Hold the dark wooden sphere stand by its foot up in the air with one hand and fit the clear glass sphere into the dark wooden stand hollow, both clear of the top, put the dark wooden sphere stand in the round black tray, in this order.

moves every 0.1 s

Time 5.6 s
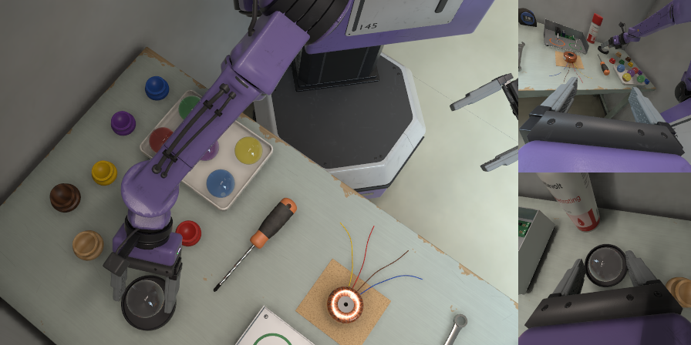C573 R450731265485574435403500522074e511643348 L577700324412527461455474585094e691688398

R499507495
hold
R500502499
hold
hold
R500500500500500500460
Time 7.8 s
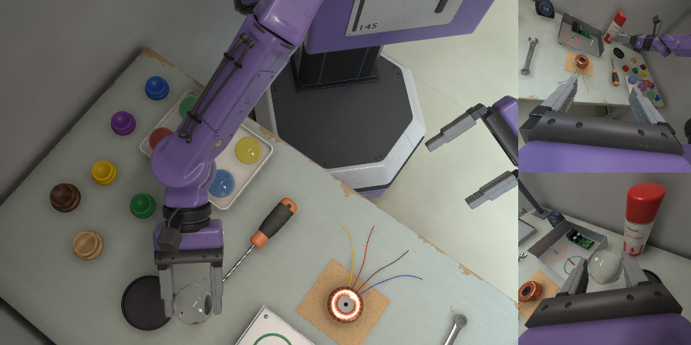C573 R475710259505549413400497493059e516635361 L565694306422544455439465571094e677664381

R547492492482482504500e493498501 L481491472508493494500
R548492493484481504500 L481491472508493494497
R548492494486479504500e485497499 L481492472508492494500
R548491495488478505500e481496499 L481492473508492494500
R547491497491477505500e482496498 L480492473508493494500
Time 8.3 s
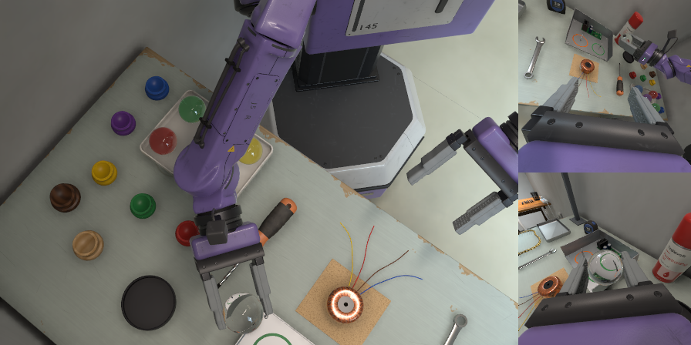C573 R493707257527532409406488468059e513634361 L557691294431556453429463560091e663654372

R546491499493476506500e488498497 L480492473508493494496
R544492501495476506500e493500497 L480493473508493494500
R543493502497475507500e496501497 L481494473507493493500
R540493503499475508500e498502497 L480494473507493493500
R537493505501476508500e499502497 L479494474507493493495
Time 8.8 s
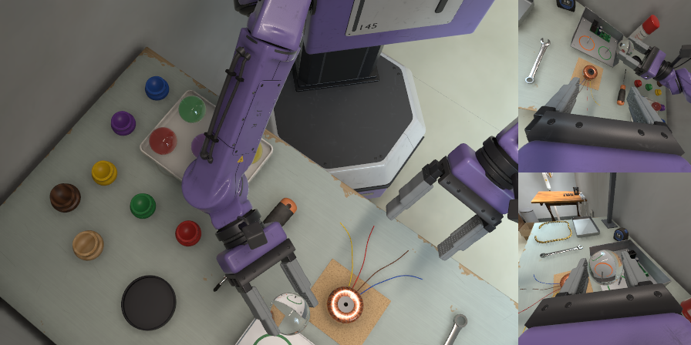C573 R510704257553531421423477440059e510634360 L549688283441567454421464549082e647649365

R535493506503476509500e501502497 L479495474507493493500
R533493506504476509500e502502496 L480495474507494493500
R531493507504477510500 L481495475507494494500
R530493507504477510500 L482495477507494494497
R530494507504477510500 L484496481506495495500
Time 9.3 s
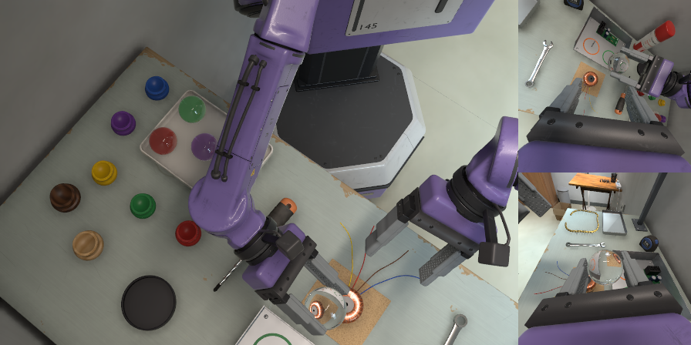C573 R523701259570542443450472418059e511635359 L542686273452576457414467538079e629649358

R530494507504477509500 L487496484504496496500
R526494507504480508500e503506492 L490496488503497497500
R522494506503483507500 L493498491502498498500
R515496505502488505500 L496498495
R510497504501493503500 L498498497500499499500
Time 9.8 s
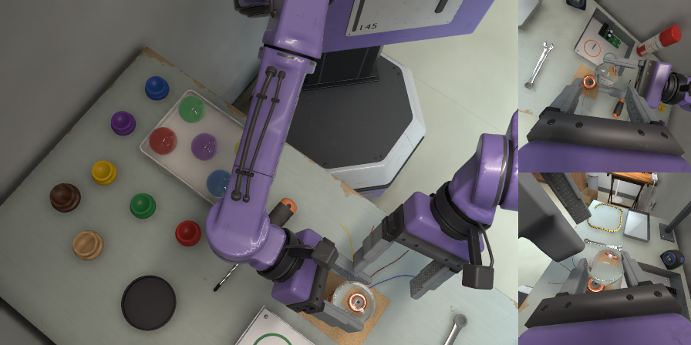C573 R533700261577552463474473407059e512637356 L538685269456580459411469534079e618652355

hold
R502498501500498501500
hold
hold
R500499500
hold
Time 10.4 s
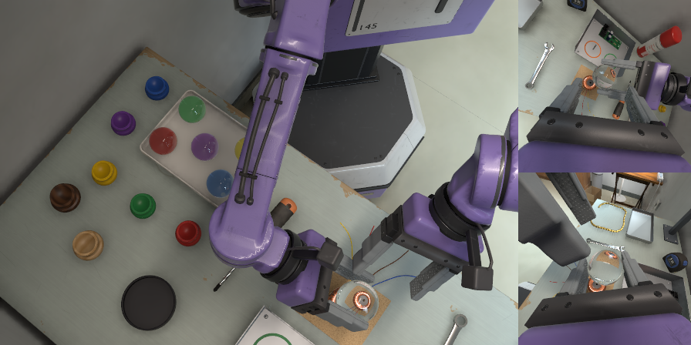C573 R533699262577553465477473407059e512637356 L538685269456580458411469534079e617652355

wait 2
L496507497500500500497
L493514493
L488523489
L485527486
L484529486
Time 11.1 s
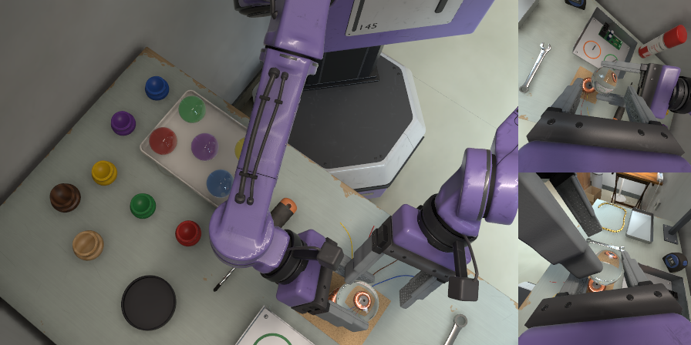C573 R533699262577553465477472407059e512637356 L535691266456580459411469534076e613655352

L485528486500500500496
L487524488
L489520489
L493513493
hold
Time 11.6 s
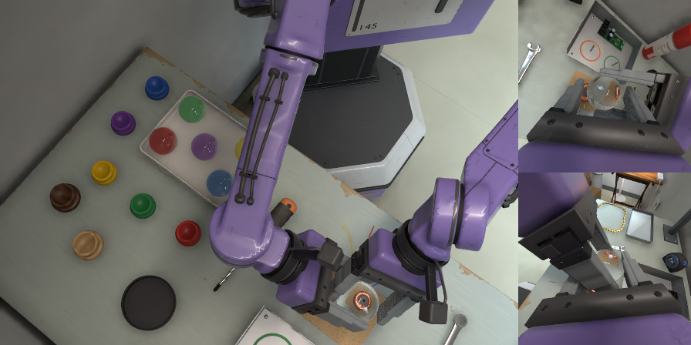C573 R533699262577553465477473407059e512637356 L530700261456580459411469534072e607663348

L499502499
hold
hold
L500500500500499500460
L500500501500500500460
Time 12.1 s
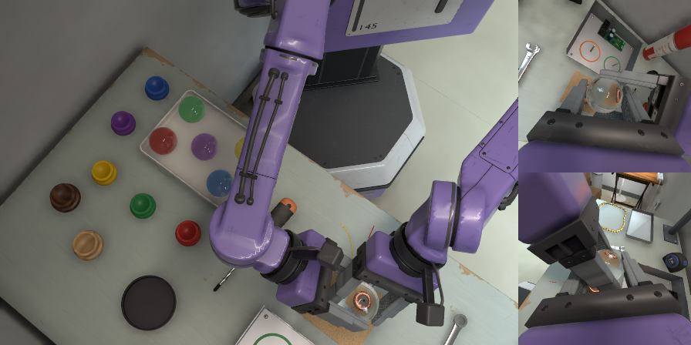C573 R533699262577553465477473407059e512637356 L529701260457580459411469533059e606663348

L500499501500500500460
L500499501500500500490
L500499500500500500490
L500499500500500500490
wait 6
L501499501
hold
hold
hold
R500500501500500500517
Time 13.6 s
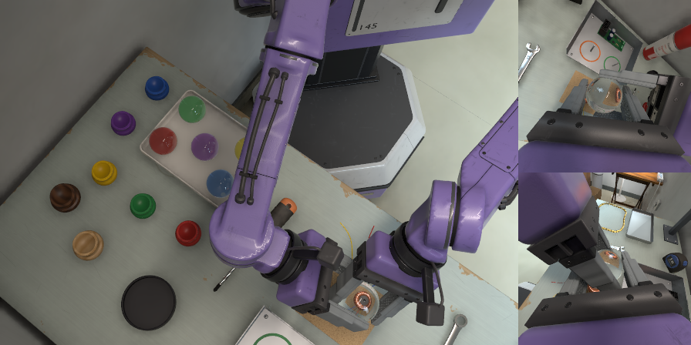C573 R534699262577553465477473407059e512637356 L530701260457580459411469534059e606663348

hold
hold
hold
R499499501
R492494504
R482487508
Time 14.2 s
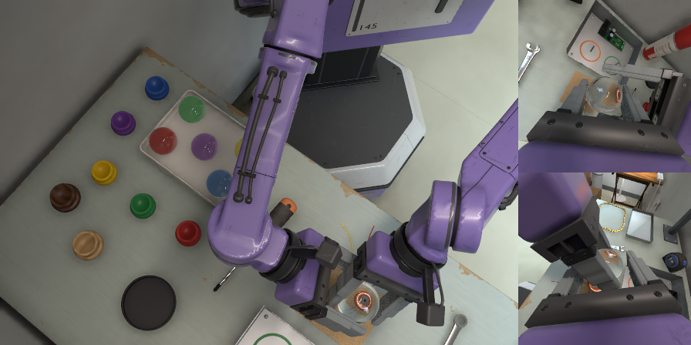C573 R532699262577553465477473407076e511637356 L530701260457580459411469534059e607663348

R468479514500501500500e486489513
R456474519501502499500e482487517
R445478521502507498500e480487519
R439488520504513497500e481489518
R440501515505518496500e485492515
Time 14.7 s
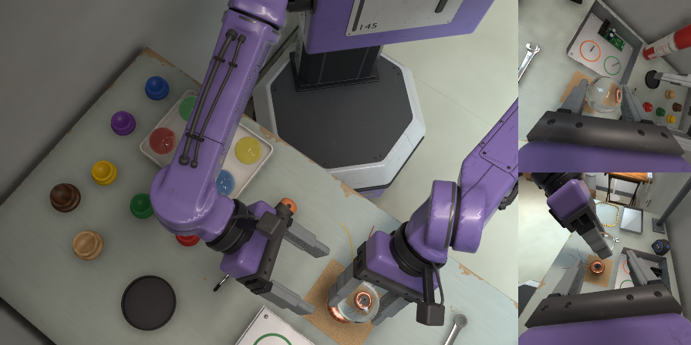C573 R513691269575552460468475409076e505632362 L530701260457580459411469534059e607663348

R445511511506521495500e489495510
R449518507506523494500e493497505
R452521506507524494500
R453522506507524495500
R453522506507524495500
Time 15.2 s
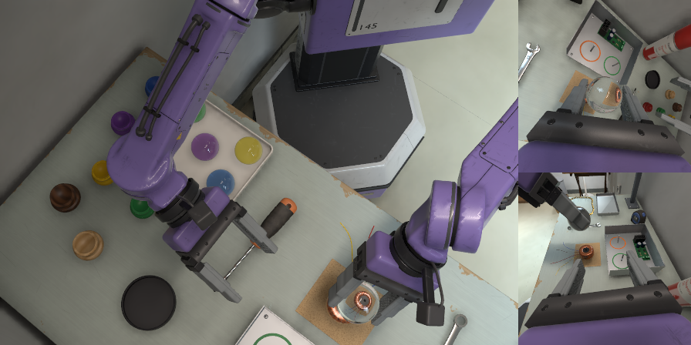C573 R493698272563551442439486422076e501631365 L530701260457580459411469534059e607663348

R453522508506524495500e497500499
R452521509506524495500e498501498
R452520511505524496500e499501498
R452520513505525496500e503502495
R451519516504525497500e508504493
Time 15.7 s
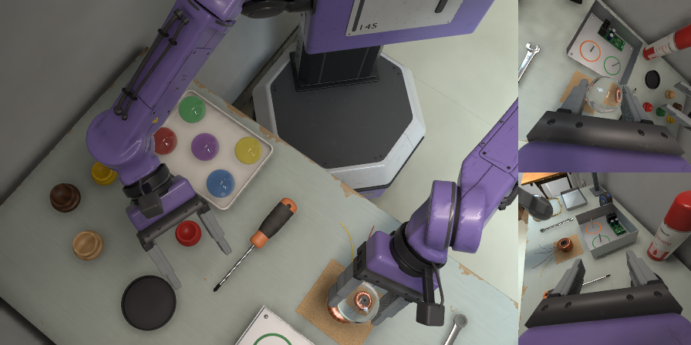C573 R474706276545552428416497445076e500631364 L530701260457580459411469534059e607663348

R451518519503525497500e508504493
R451516521502525497500e504503496
R451515523501525498500e500501498
R450514526501526498500e502501496
R451514528501526499500e506504491
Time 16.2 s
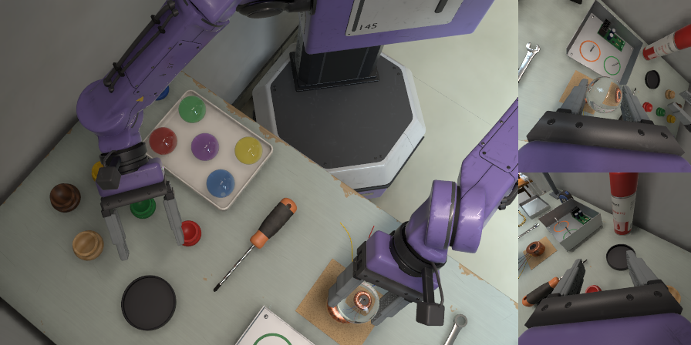C573 R454713284520553418403501477076e501632362 L530701260457580459411469534059e607663348

R451512530500526499500e507505490
R452511532499525500500e504504492
R452510534499525501500e500503496
R452509536498525501503e497502497
R453509537498526501500e495502497
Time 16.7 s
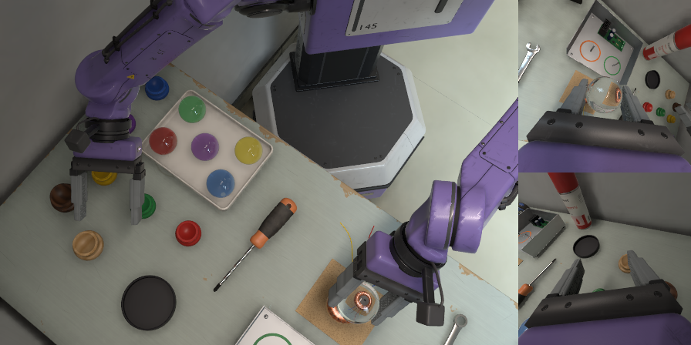C573 R435717297491552415401501511079e502633360 L530701260457580459411469534059e607663348

R453509538498526501500e493502495
R453509538499526501500e491502494
R454508537499524502500e490503493
R461507532499521501500e490504493
R470505525499516501500e492504494
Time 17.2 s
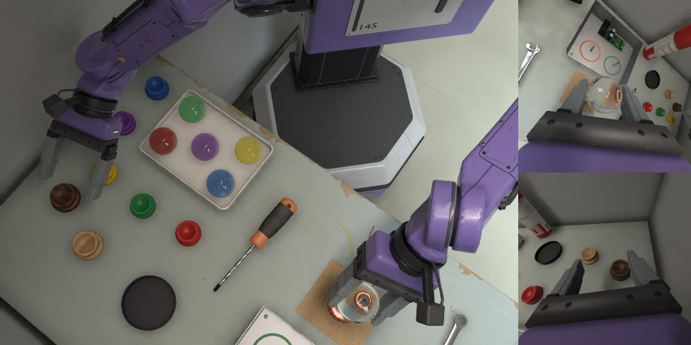C573 R417720311463550421410500543079e498634358 L530701260457580459411469534059e607663348

R481503516499511501500
R489502510
hold
R497500503500502500500
hold
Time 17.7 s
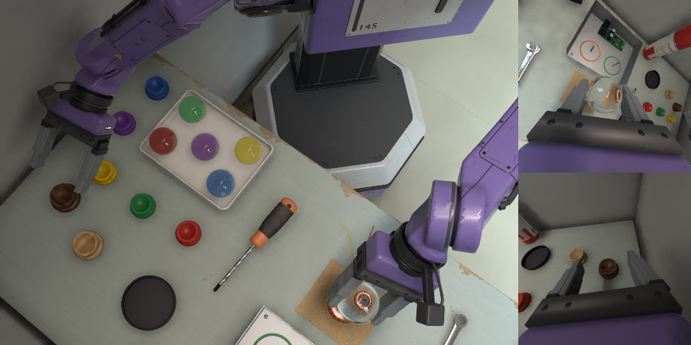C573 R413721315457549424413500549079e496635357 L530701260457580459411469534059e607663348

hold
hold
R498509497500500500495
R495519493500500500488
R493529489
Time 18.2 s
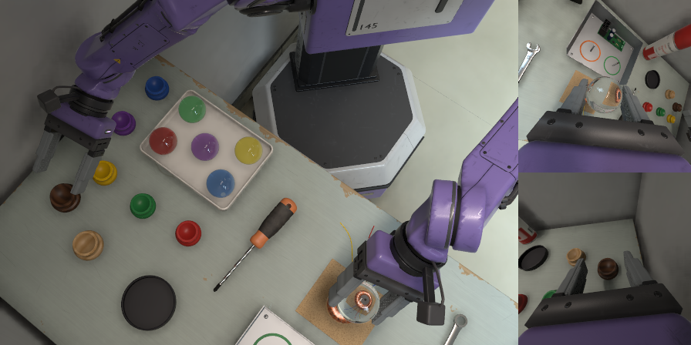C573 R412724314457549424413500550067e494636355 L530701261457580459411469534059e607663348

R492533487500499500500e473517480
R494529489
R496522493500500500495
R498515496500500500500
R499511498
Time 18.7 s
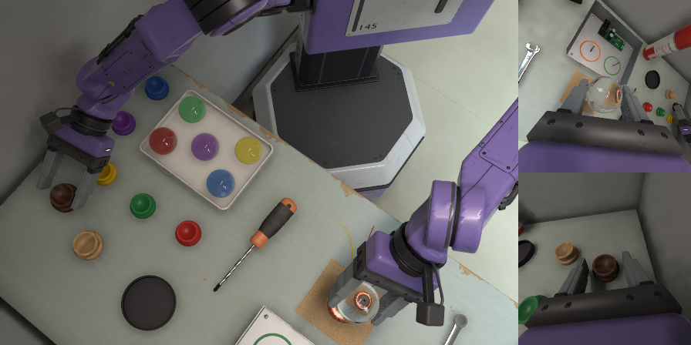C573 R410734310457549424413500549062e486641349 L530701260457580459411469534059e607663348

R499508499
hold
R500503500
hold
hold
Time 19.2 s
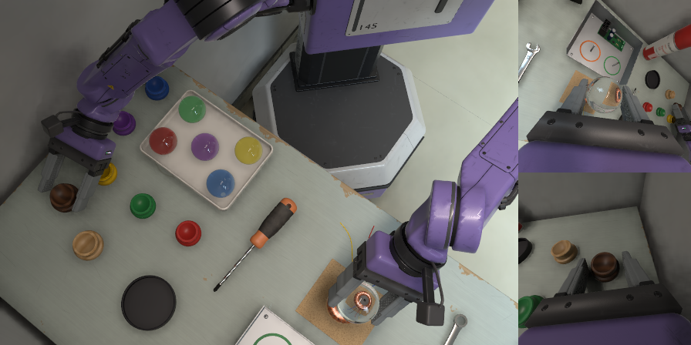C573 R410736310457549424413500549062e484642348 L530701260457580459411469534059e607663348

hold
hold
R500500501500500500460
R500500501500500500460
R500500501500500500490
R500500500500500500490
R500500500500500500490
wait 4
R500490501 L499497502499501500500
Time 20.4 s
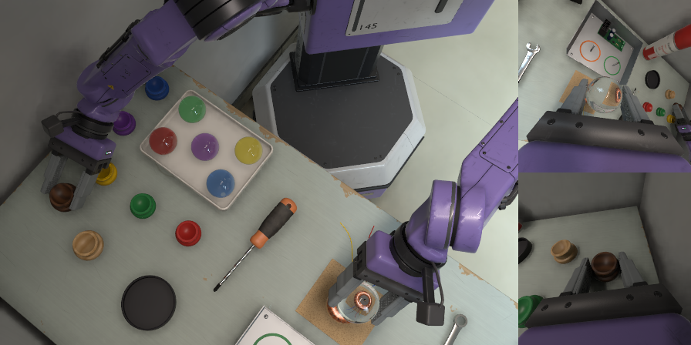C573 R410736310457549424413500549051e484642348 L530701260457580459411469534059e607663348

R500479500 L498495503499503500500
R502463500e525484514 L497493505498505499500
R506454498499498500500e532482518 L497491507497507499500
R517454492499495500500 L496490508497508499500
R529462486498490500500 L496489508496509499500
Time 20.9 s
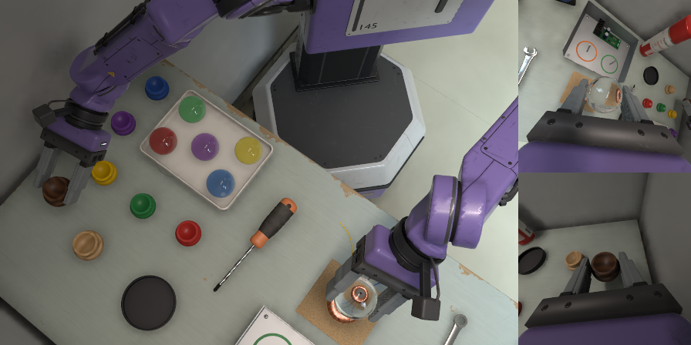C573 R411724309459549423412500548051e493637354 L528699262455579459413471540059e607662348

R544475478497485500500 L495489508497509499500
R555486472496481500500e521491515 L495489508496509499500
R563493468496478500500e517494511 L495489508497509499500
R567497467496477500500e515496508 L495489508496509499500
R569497467496476499500e512496509 L495490508496509499500
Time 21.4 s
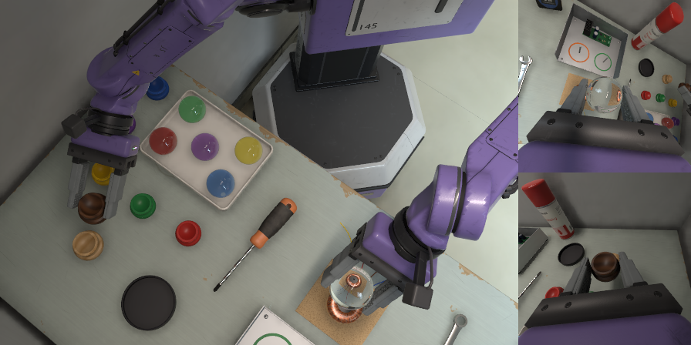C573 R432717298478545414403502525051e502633360 L526695265451578462418475552059e608661349

R569497468496476499500e510497508 L495490508496509499500
R570495470496476499500e509498508 L495490508497509499500
R570494471496476499500e509498507 L495489508497508499500
R571493474495476499500e509498506 L495490507497508499500
R572492476495475499500e508498506 L495490508496508499500
